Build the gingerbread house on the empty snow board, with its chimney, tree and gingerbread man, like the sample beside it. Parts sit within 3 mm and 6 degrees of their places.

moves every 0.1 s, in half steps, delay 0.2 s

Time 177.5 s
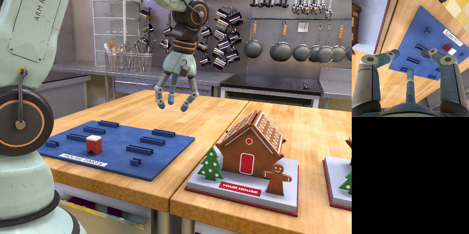C516 R493552455486599505409485539054t500465646i530517647m470518647e444451401

R395534518498500492500
R398534517498500492500
R397536519497500493500
R398538517497500493500
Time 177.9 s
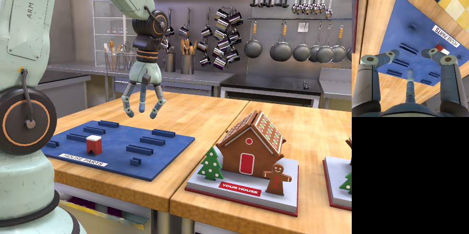C516 R470560460493600503409492540054t500465646i531518647m470517647e435449397

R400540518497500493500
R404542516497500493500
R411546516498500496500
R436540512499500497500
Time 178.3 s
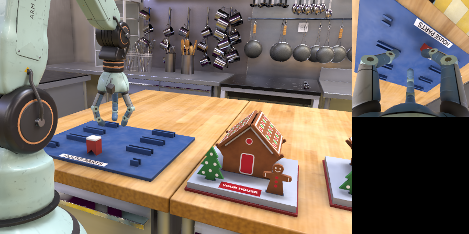C516 R448568463499600501408498540054t500465646i531518647m470517647e433449400

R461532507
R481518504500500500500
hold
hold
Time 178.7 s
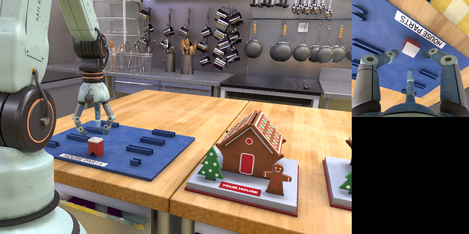C516 R438575465500600500408500540054t500465646i531518647m470517647e432450404

hold
R507482490
R515468479
R526476455
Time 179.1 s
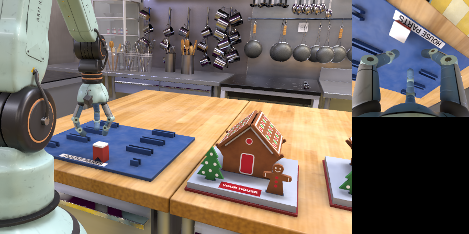C516 R438575465500600500408500540054t500465646i531518647m470517647e432451405

R535496442499502502500
R529516454
R515526479
R505520493
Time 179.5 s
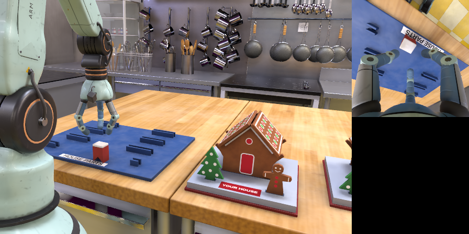C516 R444572455499600500409499541054t500465646i531518647m470517647e431448396

R501506498
hold
hold
R502502497501502498500
